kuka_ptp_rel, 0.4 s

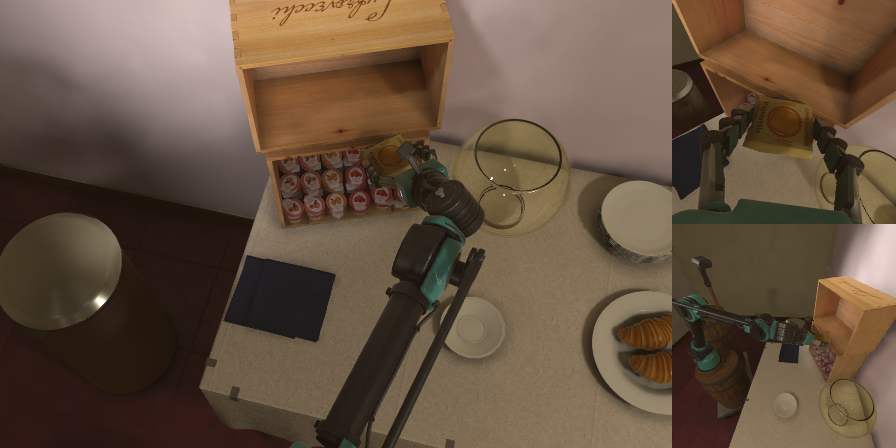R joints -45 29 94 -131 -60 -67, 675 673 1154, -12 81 -57, 99 15 1, 85. Camera 391 -40 2408, 10 44 -89, 95 -30 -3

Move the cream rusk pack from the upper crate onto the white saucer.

PTP_REL {A1 5.28, A2 -6.14, A3 8.81, A4 0.21, A5 -0.82, A6 -0.50}
GRIP(81.3)
